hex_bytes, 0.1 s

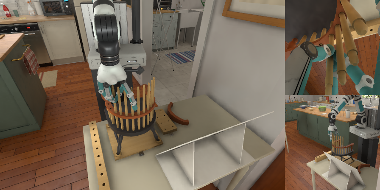R -107 353 478, -1 100 1, -77 0 -64, 3, tips 0 -9 146, 89 -29 145, 6 4 145, -8 10 147, -100 -32 140. Base. Camera 662, 0 58 82, 100 0 0

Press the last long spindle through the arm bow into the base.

800800800800800800FA3800800800800800800800800800800800800800800800800800800
